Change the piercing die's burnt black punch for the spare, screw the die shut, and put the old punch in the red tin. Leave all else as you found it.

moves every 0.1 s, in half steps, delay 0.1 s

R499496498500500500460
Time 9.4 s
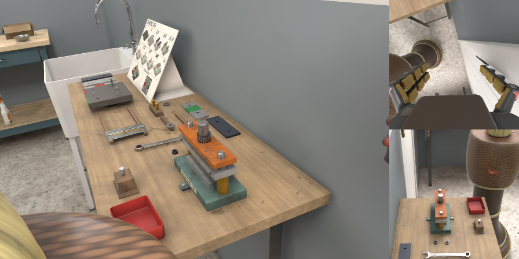C527 R572557327500600499599501517132e507411296

R490498507500516500460
R474498524501542498460
R453502549501564498500
R436502571502574501460
R424504582502580501460
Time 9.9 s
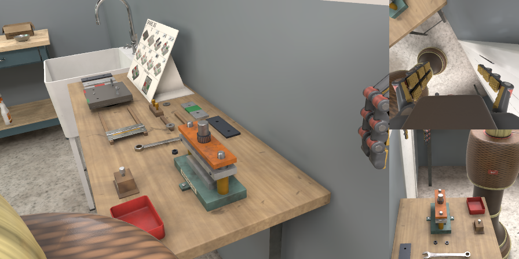C527 R564557336500600499598500479115e503411300

R423504586502584501460
R421504586501588502460
R422504584501592502460
R424504584501594502460
R421504586504596501500
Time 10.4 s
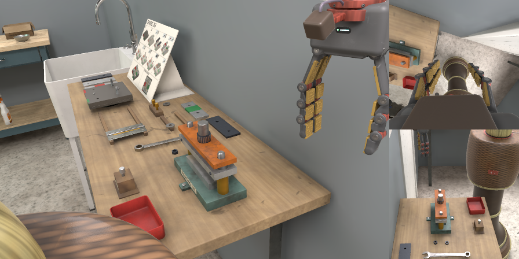C527 R545559358500600499554499416069e496411310

R421504588504598501500
R421504588504600501500
R423504586501600502500
R421504586501600502500
R421504586501598502500
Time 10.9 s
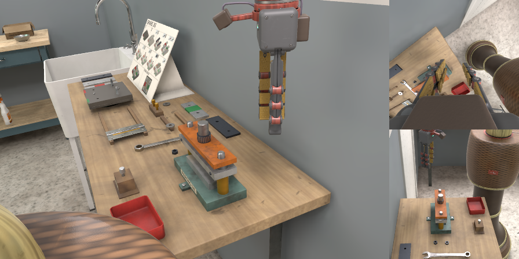C527 R526561380500600499472499404048e488413321

R421504586504596501500
R423506586504594501500
R423510586502592501500
R424516584502588501500
R424522582502582501500
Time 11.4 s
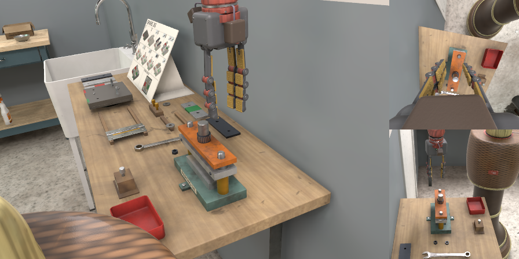C527 R506564402501600499411500454048e481419334

R437528567504578501500
R455532548503572503500
R477526523501554502500
R492510506502526501500
hold
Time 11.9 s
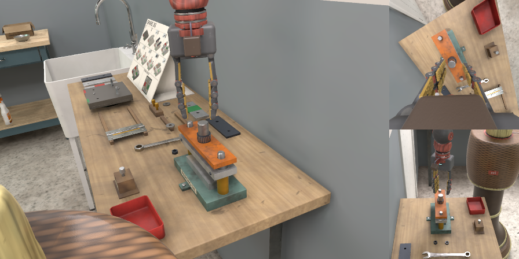C527 R497571413500600499400500504048e477425343

hold
hold
hold
hold
R497496497
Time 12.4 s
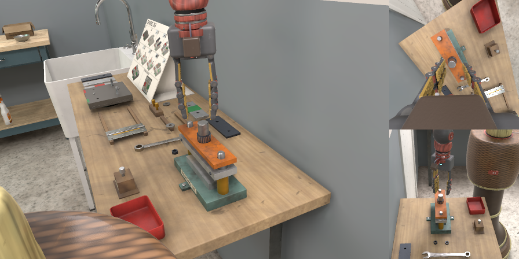C527 R497571413500600500400500503048e477425343

hold
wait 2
R499496498
hold
R501500498
R504514499500502500500
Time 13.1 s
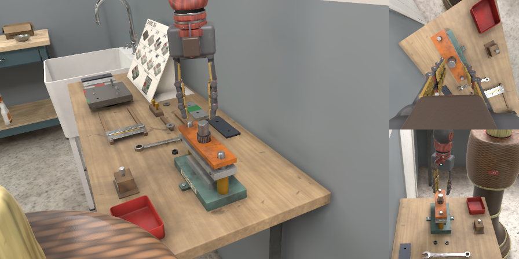C527 R497571413500600500400500503048e477425343

R510530501499504502500
R510544501499504502500
R506552500500504500500
R501550496501504498500
R497538497502504499500
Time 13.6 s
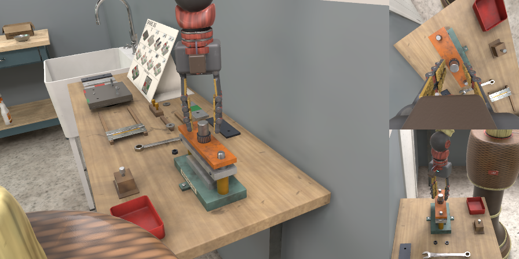C527 R499582413499600499400499507048e480432348

R497518497
R497506495
hold
R499496498500500500460
R498496499500500500460
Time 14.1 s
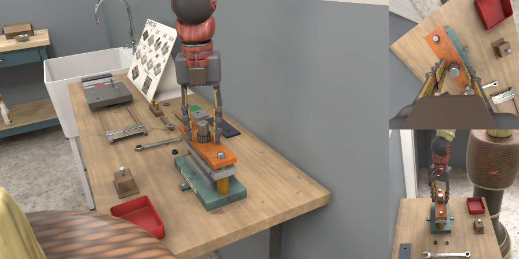C527 R499585413500600500400500508048e480434349

R498496499500500500460
hold
R499496498500500500460
R499496496500500500466
hold
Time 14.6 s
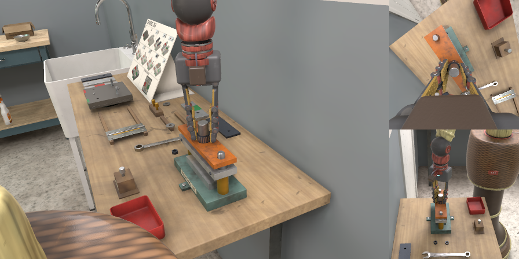C527 R499585413499600500400499508031e480434350

hold
hold
hold
R499496496500454500500
R499496496501408498500
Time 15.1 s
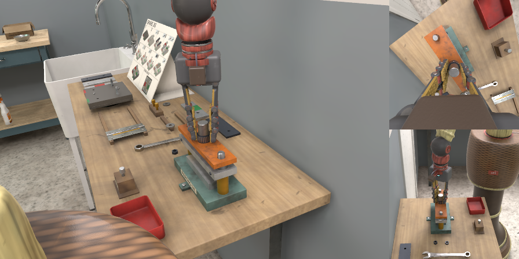C527 R499585413499600500400499498031e480434349

R499496496501380498500
R499496496501378498500
R499496496501378498500
R501496498501378498500
R501496498502378499500
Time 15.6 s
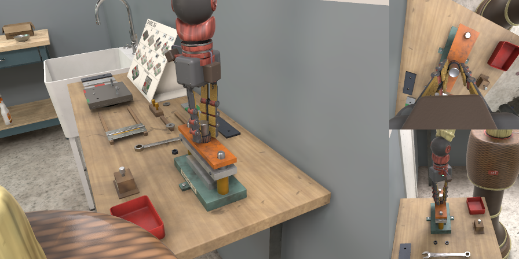C527 R498585413499600500450499413031e480434349

R501496498502378499500
R501496498502378499500
R501496498502378499500
R501496498502378499500
R500496500502378499500
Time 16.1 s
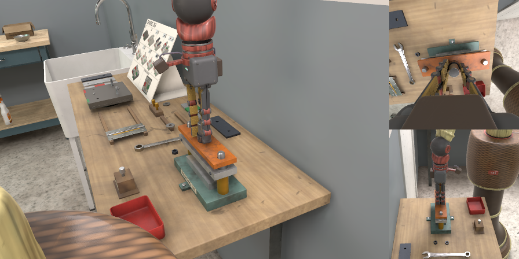C527 R499585413499600499551500414031e480434349

R498496499502380499500
R498496499502380499500
R498496499502380499500
R498496499502380501500
R498496499502380501500
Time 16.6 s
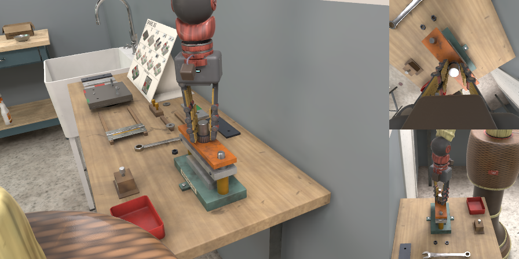C527 R499585413500600500600500500031e480434349

R498496499502378501500
R498496499502378499500
R496496499502380499500
R496496499501380498500
R497496497501380498500
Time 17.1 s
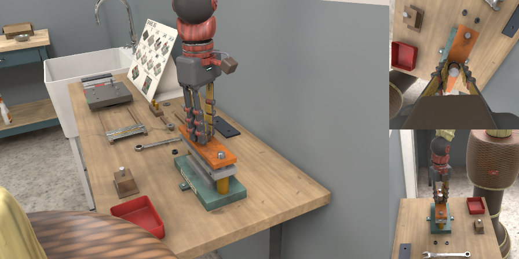C527 R499585413500600500550501587031e480434349

R497496497502380499500
R497496497502380501500
R497496497502380501500
R497496497502380501510
R497496495502378501500
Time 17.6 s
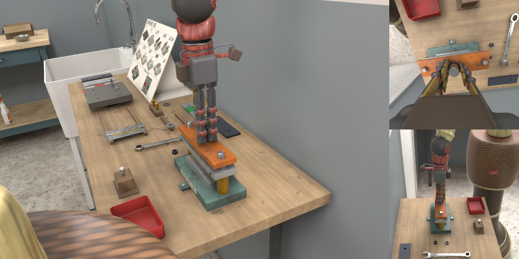C527 R499585413500600499450500587030e480434349

R497496495502386501500
R497496495502426501500
R499496496502478501500
R499496498502542501500
R499496498500590500500
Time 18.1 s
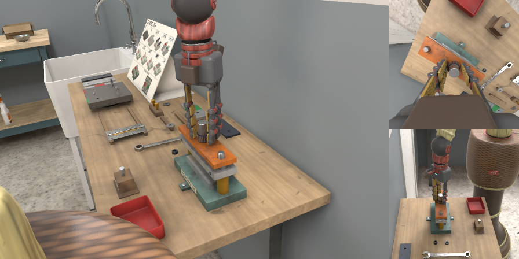C527 R499585413499600500418499558041e480434349

R498496499500614500500
R498496499500620500500
R499496498500620500500
R499496498500620500500
R499496498499620502500
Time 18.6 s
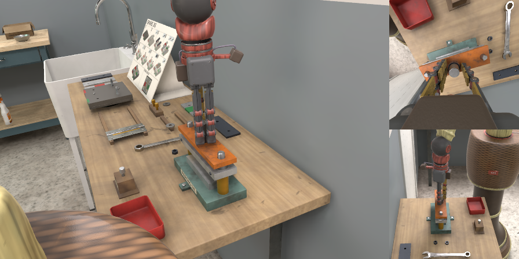C527 R499585413500600500506500600041e480434349

R499496498499620502500
R499496498500620500500
R499496498500620500500
R499498498500622500500
R499498498499622502500
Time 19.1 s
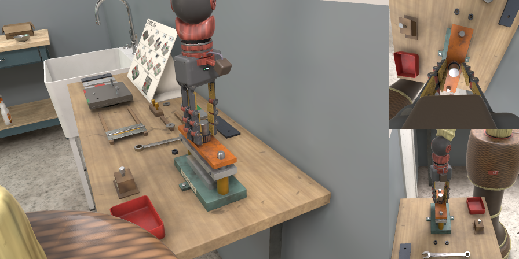C527 R499585413500600500590500544041e480434349

R499496498499620502500
R499496498499620502500
R499496498500620500500
R497496497500620500500
R497496497500620500500
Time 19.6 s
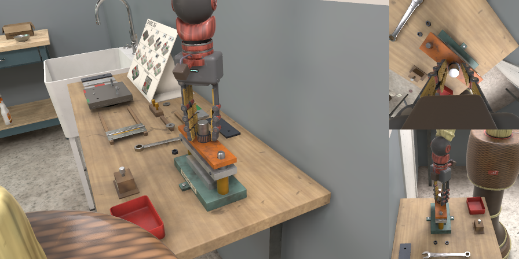C527 R499585413500600500583500445041e480434349

R499496498499620502500
R499496498499620502500
R499496498499620502500
R499496498500620500500
R499496498500620500500
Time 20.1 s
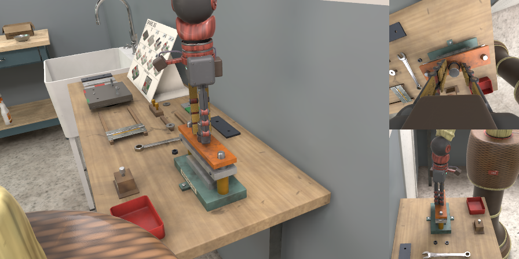C527 R499585413499600500494500400041e480434349

R499496498500620500500
R497498497499622502500
R499498498499622502500
R499496498500620500460
R499496498500620500500
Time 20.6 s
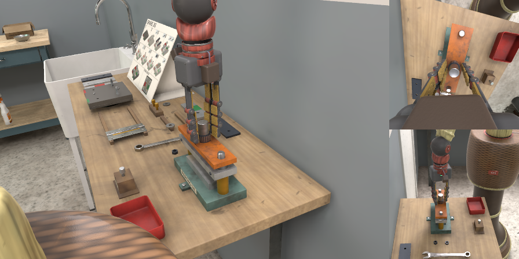C527 R499585413499600500410499456041e480434349

R497496497500612500500
R499496498500574500500
R499496498500530500500
hold
R499496498500500500500
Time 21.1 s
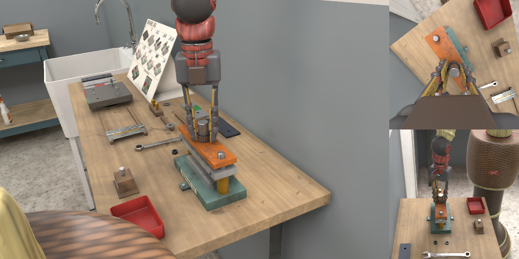C527 R499585413500600500400500508031e480434349

hold
hold
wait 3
R499494496
hold
hold
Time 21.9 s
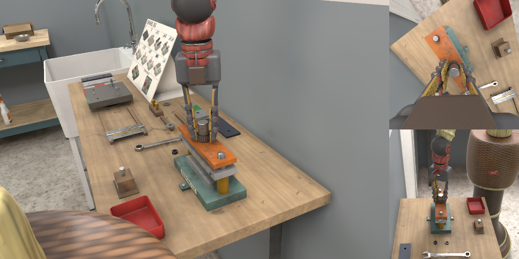C527 R499585413500600500400500508030e480434349

R499494496500454500500
R499494496501406498500
R499494496501380498500
R499494496501380498500
R499494496501378498500
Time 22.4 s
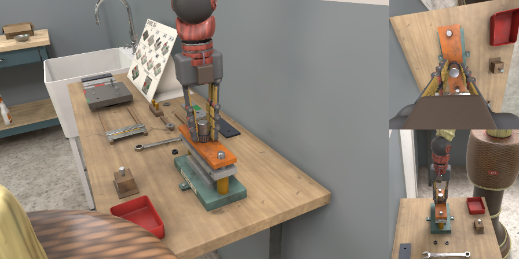C527 R499585413499600500414499449030e480434349

R499494496501378498500
R499494498502378499500
R499494498502378499500
R499494498502378499500
R499494498502380499500
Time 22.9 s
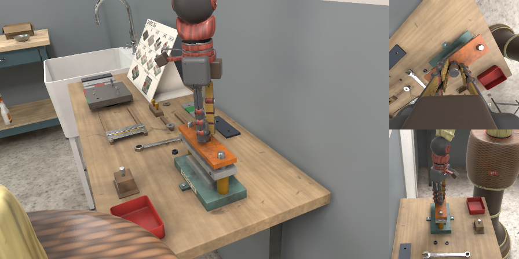C527 R499585413499600499501499400030e480434349

R499494498502380499500
R499494498502380499500
R497494495502380501500
R497494495500380500500
R497494495500380500500
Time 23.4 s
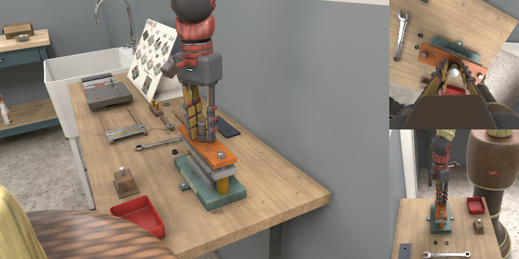C527 R499585413500600500587500450030e480434349

R497494495500378500500
R497494495500378500500
R497494495500380500500
R497494495501380498500
R497494495501380498500
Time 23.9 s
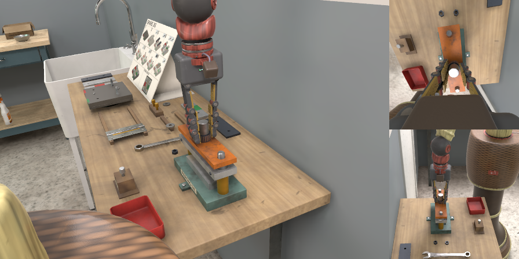C527 R499584413500600500586501550030e480434348

R497494495501380498500
R497494495500380500500
R499494496501378498500
R499494496502378499500
R499494496502380499500
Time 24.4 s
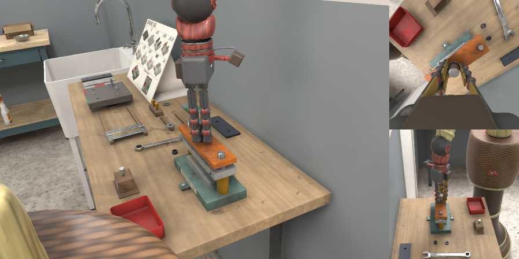C527 R499584413500600500499500600030e480434349

R499494496502380501510
R499494496501380498500
R499494496502388499500
R499494496502426501500
R499496496500476500500
